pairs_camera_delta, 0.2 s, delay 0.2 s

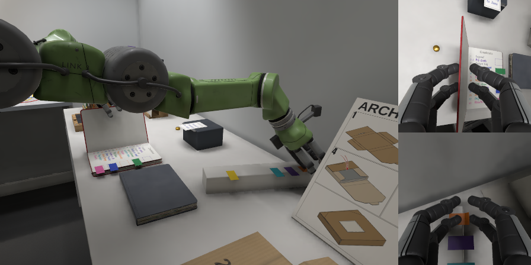R 299 80 667, 61 70 37, 16 34 -93, 11, tips 18 -13 146, 18 13 146, -18 15 146, -18 -14 146. L -298 -75 874, 51 80 32, 48 4 -88, 15, tips 18 15 147, 18 -15 146, -18 -15 146, -18 15 146. Base. Camera 379, 2 -94 -35

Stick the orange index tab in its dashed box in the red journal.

R: position x=+0 y=+0 z=+0 rotation rx=+0.1 ry=+0.0 rz=+0.0 grip=-8 thumb thumb_x=+0 thumb_y=+4 thumb_z=+0 index index_x=+0 index_y=-4 index_z=+0 middle middle_x=+0 middle_y=-5 middle_z=+0 ring ring_x=+0 ring_y=+5 ring_z=+0 | L: grip=-1 thumb thumb_x=+0 thumb_y=+0 thumb_z=+0 index index_x=+0 index_y=+1 index_z=+0 middle middle_x=+0 middle_y=+0 middle_z=+0 ring ring_x=+0 ring_y=+0 ring_z=+0 | base forward=+0 left=+0 turn_left=+0.0
